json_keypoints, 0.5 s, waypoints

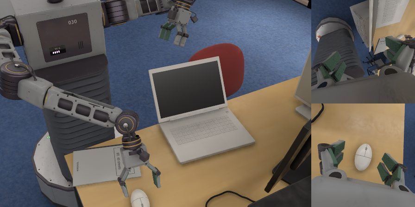R 785 39 77, 54 -5 -84, -14 -99 -3, 98. L 290 411 292, 21 -46 -86, 98 6 21, 112. Camera 1428 -229 1013, -69 35 -63, 45 90 0
{"right": {"points": [720.9, 45.2, 177.9, 793.4, 97.3, 78.3, 777.1, -19.7, 75.3]}, "left": {"points": [264.4, 465.5, 396.0, 354.4, 414.5, 306.3, 225.6, 406.6, 278.6]}}

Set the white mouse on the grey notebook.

{"right": {"points": [732.1, 33.1, 142.2, 802.7, 65.5, 42.8, 791.8, -11.8, 40.5]}, "left": {"points": [264.6, 465.3, 396.0, 354.6, 414.3, 306.3, 225.7, 406.5, 278.6]}}
